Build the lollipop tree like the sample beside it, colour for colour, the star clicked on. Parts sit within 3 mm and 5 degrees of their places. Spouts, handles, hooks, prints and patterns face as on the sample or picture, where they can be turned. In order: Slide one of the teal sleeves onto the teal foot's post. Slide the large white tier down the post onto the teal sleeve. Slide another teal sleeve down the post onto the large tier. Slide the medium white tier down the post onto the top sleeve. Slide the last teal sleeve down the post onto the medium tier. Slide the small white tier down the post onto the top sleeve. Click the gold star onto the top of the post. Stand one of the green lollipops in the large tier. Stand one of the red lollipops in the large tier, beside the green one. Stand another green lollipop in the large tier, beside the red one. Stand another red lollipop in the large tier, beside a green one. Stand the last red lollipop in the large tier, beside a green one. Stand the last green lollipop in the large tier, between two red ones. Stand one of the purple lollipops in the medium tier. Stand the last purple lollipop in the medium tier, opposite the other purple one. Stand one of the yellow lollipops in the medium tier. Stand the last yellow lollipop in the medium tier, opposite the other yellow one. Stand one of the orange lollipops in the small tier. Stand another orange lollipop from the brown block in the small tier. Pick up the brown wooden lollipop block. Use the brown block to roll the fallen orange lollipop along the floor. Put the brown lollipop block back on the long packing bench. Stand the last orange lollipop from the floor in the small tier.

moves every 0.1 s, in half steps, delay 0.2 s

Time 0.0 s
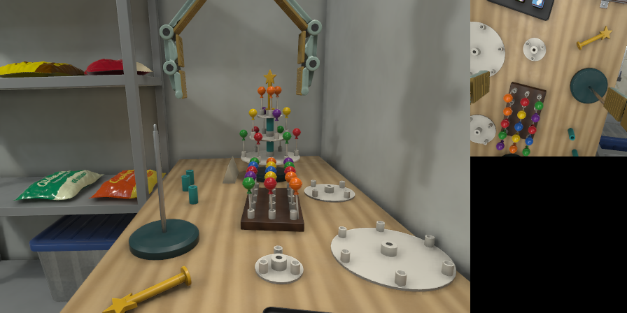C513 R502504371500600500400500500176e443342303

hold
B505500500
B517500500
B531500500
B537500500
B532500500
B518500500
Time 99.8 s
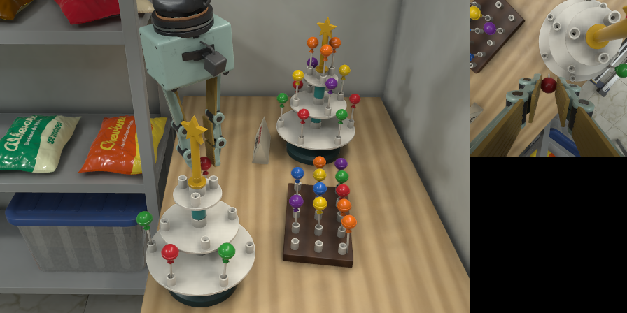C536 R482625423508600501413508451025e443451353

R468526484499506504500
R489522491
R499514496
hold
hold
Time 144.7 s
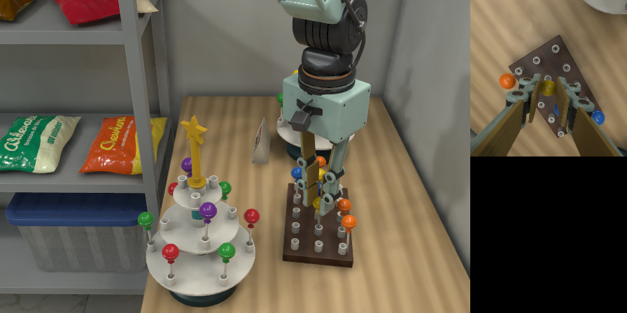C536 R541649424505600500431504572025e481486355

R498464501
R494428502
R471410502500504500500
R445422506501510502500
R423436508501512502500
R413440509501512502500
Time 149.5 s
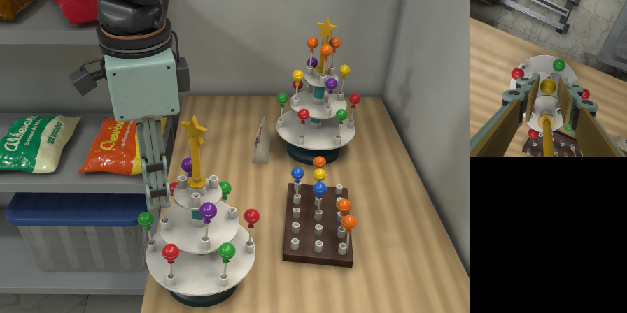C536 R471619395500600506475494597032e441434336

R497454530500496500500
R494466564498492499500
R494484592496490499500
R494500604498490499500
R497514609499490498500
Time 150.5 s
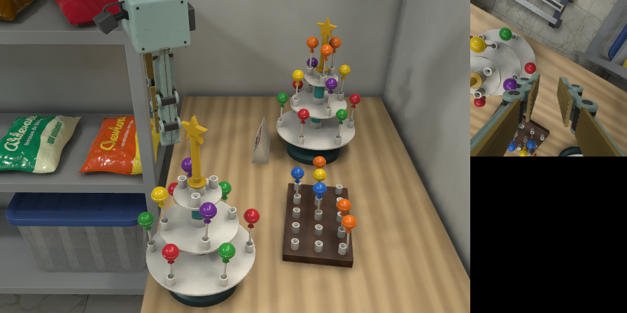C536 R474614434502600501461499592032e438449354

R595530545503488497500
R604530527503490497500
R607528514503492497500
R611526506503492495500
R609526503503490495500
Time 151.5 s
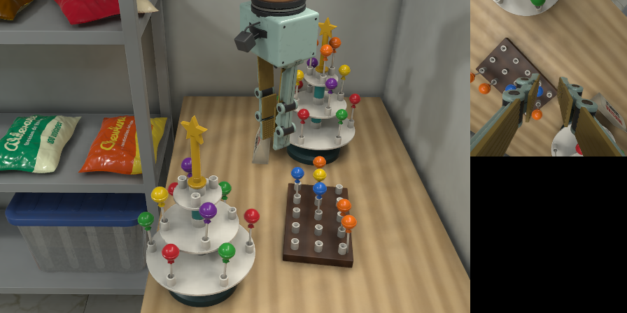C536 R526628446503600499445502584032e468483362

R576550502501492496500
R554550500501494496500
R531542499503496495500
R515530500503496495500
R504514501
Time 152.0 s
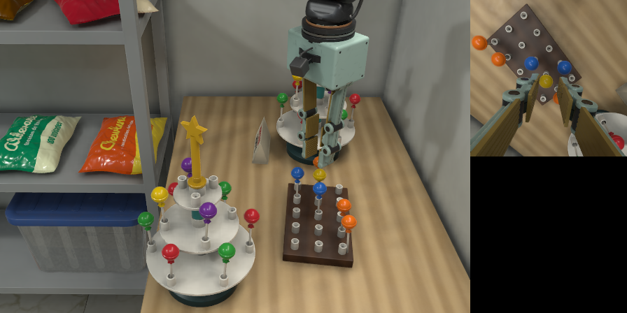C536 R544640447503600499439503580032e479500364

hold
R500500500
hold
R500502500
R500510500
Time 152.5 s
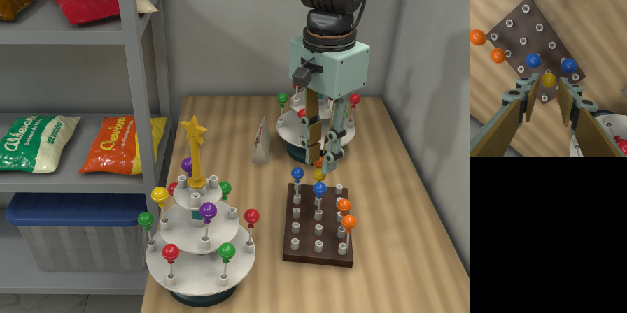C536 R544642447505600500439503579032e479500364

R500518500499500498500
R502526499
R500526500
R500522500
R500514500
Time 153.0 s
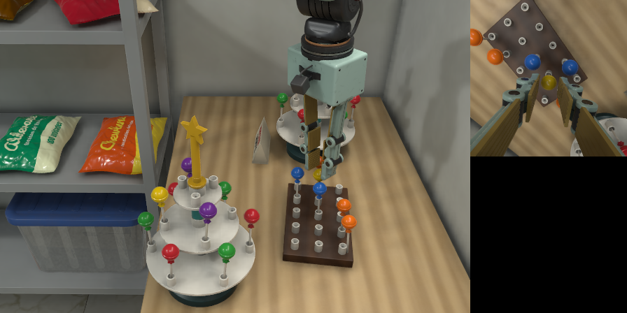C536 R544647447506600499439504579032e479503365

R500506500
hold
R500500500500500500492
R500502500
hold
hold
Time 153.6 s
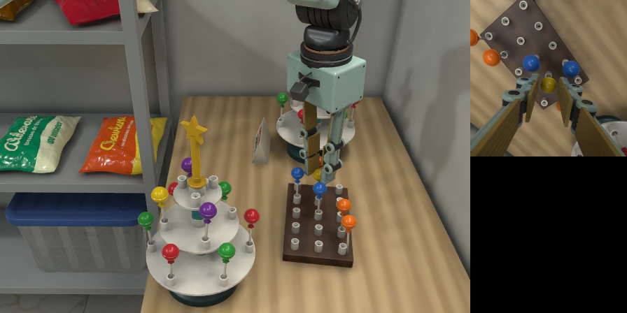C536 R544648447506600499439504579032e480504365

hold
hold
R500464500
R498426499500502500500
R487400491500508500500
R475408480499516502500
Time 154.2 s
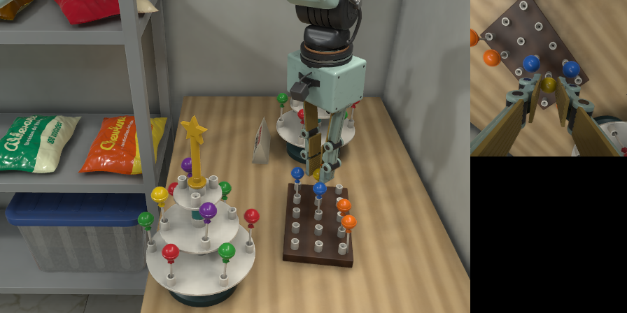C536 R544644447506600499439504579025e478499364

R462420463497520503500
R452426450497520503500
R440438441495520504500
R437448435495520504500
R434456432495520506500
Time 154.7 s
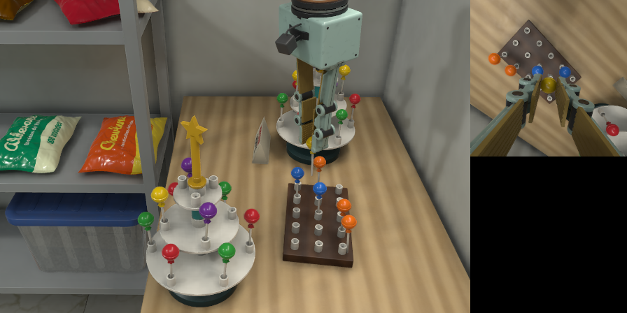C536 R537623440506600499450504586025e472480358

R431460431495520506500
R431466429493520506500
R429472430493520506500
R427478430493520506500
R430488433495520506500
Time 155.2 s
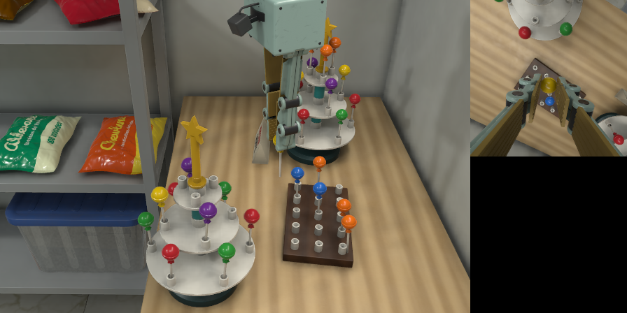C536 R517611420503600497468504595025e460453345

R440504445495518504500
R454518457493516504500
R470524476493512506500
R486520488
R497512497499504502500
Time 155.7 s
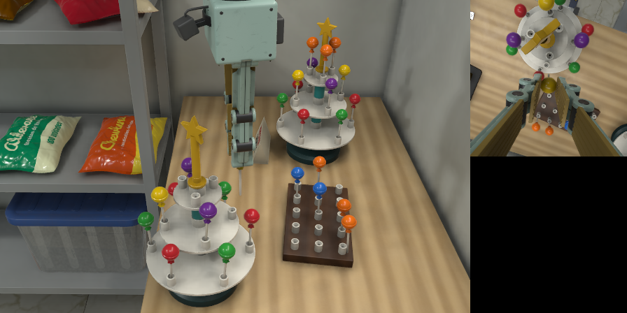C536 R501611406501600495484505598025e454444340

hold
R500500500498500501500
hold
hold
hold
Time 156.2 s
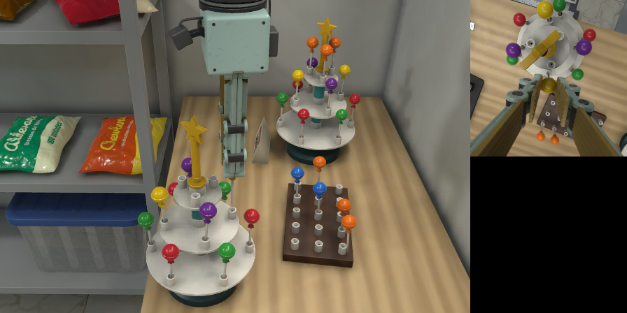C536 R501613405500600494486506599025e455445341

R500504500
R500508500
R499512498
R499512498
R500514500
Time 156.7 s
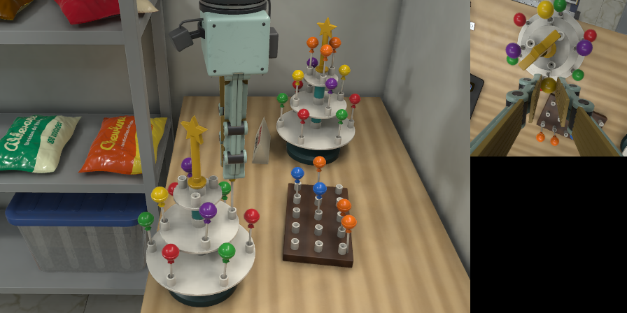C536 R500614405500600493486506599025e455446341

R500514500
R500512500
R500510500
R500512500
R500512500500500500507
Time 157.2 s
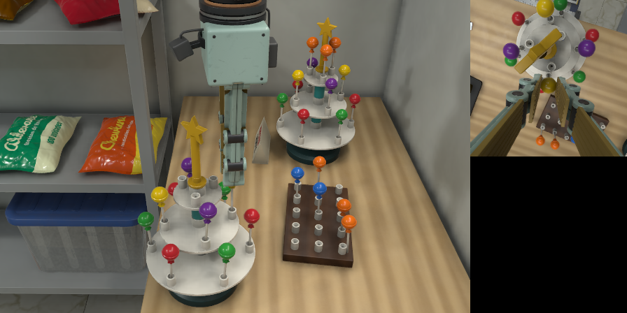C536 R500618405500600493486506599025e456448343

hold
hold
hold
hold
hold
R500482500
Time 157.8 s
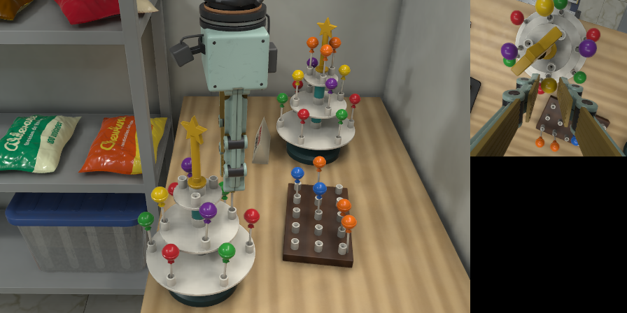C536 R500619405500600493486506599032e456449343

R505464503500498500500
R525462505502486501500
R550482508503472503500
R576508509503464503500
R589526511503462503500
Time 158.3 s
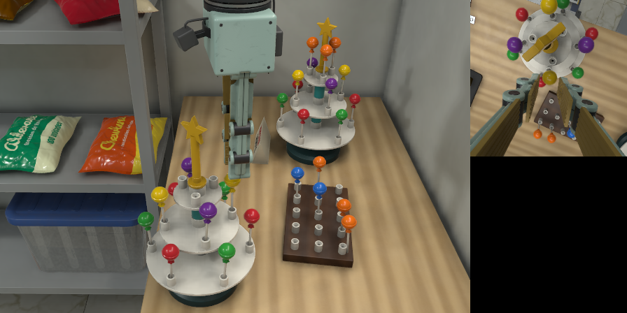C536 R506613406500600495475505597032e458447340

R599538510505462503500
R603546509505464503500
R603550509506462500500
R602554511506462500500
R595558509506462500500
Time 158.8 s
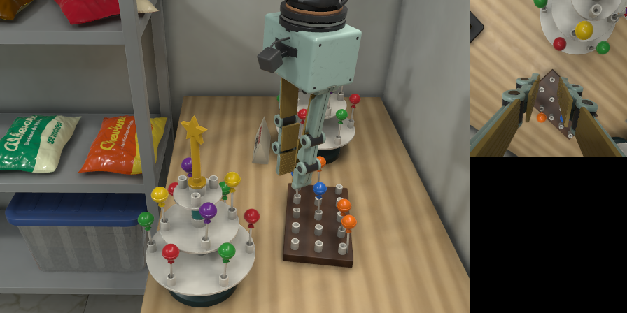C536 R531622409496600497443501582032e475463342

R586562508506464498500
R567564507506468498500
R546558507506474498500
R526544503505482496500
R511528501505488496500
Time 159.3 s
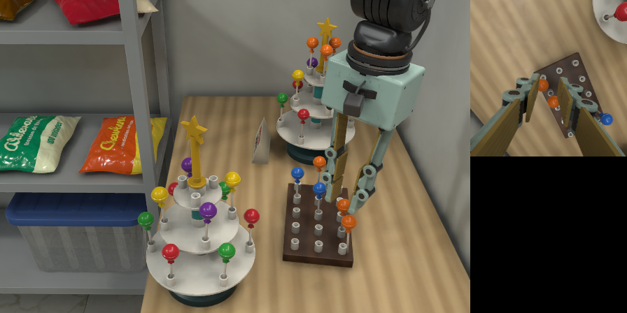C536 R550636411494600498422496562032e488479344

R500512500
R500506500
hold
R500500500
hold
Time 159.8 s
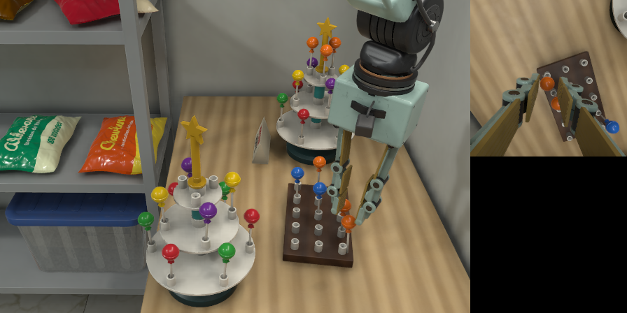C536 R553642411495600500417496556032e491484345

R500508500
R500518500
R500528500
R502530499499500498500
R502522499
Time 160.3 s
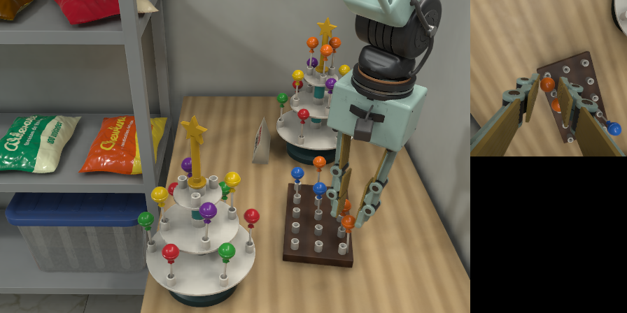C536 R552645411495600500417496556032e492486345

R500512500
R500504500500500500500
hold
hold
R500500500500500500492
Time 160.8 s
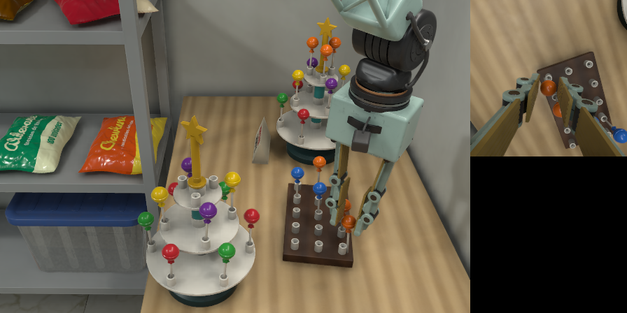C536 R553648411496600500417497556032e493488346

hold
R500502500
hold
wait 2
R500464500
R495430497
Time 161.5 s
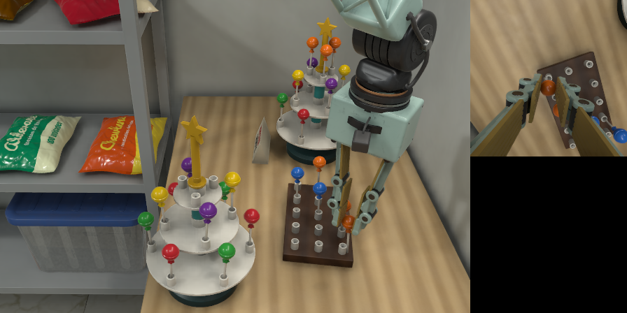C536 R553649411496600500417497556025e493489346

R471414481
R443428465500500500500
R427434457
R422432455501500502500
R421434453501500502500
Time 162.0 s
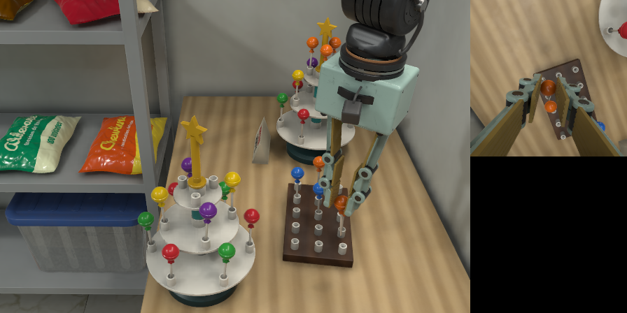C536 R543630405497600501417497556025e484468340

R421436453
R420434455
R420436457497500505500
R419436460499500504500
R416436465
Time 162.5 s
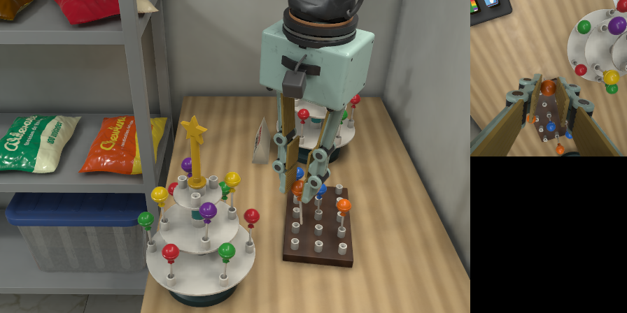C536 R524615394498600503417497556025e471448331

R414436471
R413436480499500504500
R410438492
R411448504
R424476517499500502500
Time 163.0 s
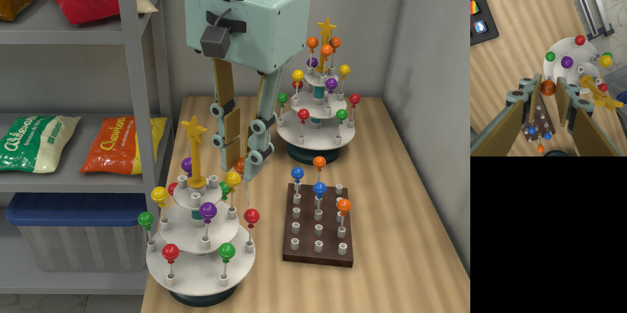C536 R499596386498600506418495556025e450426318

R443506525
R467524522
R488524514
R497512505
hold
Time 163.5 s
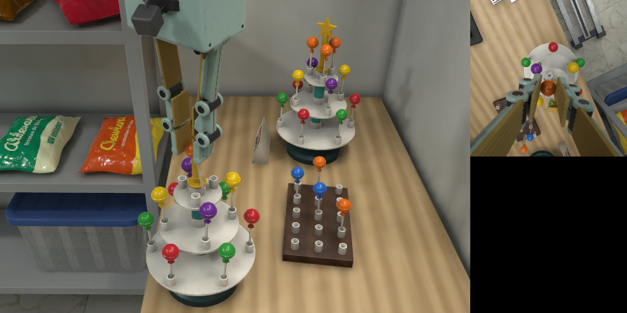C536 R486596390498600505418496556025e443425320

hold
hold
R501504502499500502500
R502506501497500503500
R502510501
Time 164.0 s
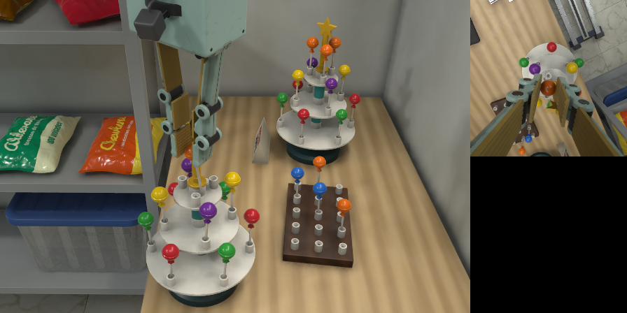C536 R486596390497600505418495556025e443425321

R501512502498500501500
R501514502
R501514502
R500512500
R498510501
